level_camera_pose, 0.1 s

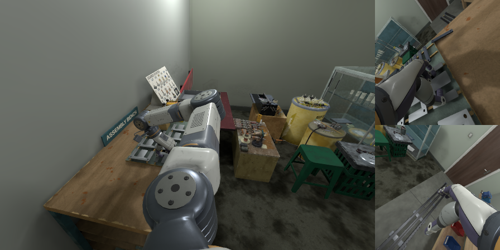R 570 282 -19, 0 100 0, 99 0 12, 96, tips 15 -12 123, 21 106 124, 4 106 125, -13 107 122, -28 104 102. L -100 541 566, -2 100 1, -97 -2 23, 25, tips 17 -19 107, 17 -74 107, 6 -45 64, -10 -42 57, -22 -42 52. Base. Head 83 31. Camera 557, 0 52 85, 100 0 0
R643570245500600500599500512096t500500500i500500500m500500500r500500500l500500500 L475635392498600501403498523025t500500500i500500500m500500500r500500500l500500500 B500500500 E500500

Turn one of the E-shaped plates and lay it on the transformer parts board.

L475634392498600501403498523026i500499500
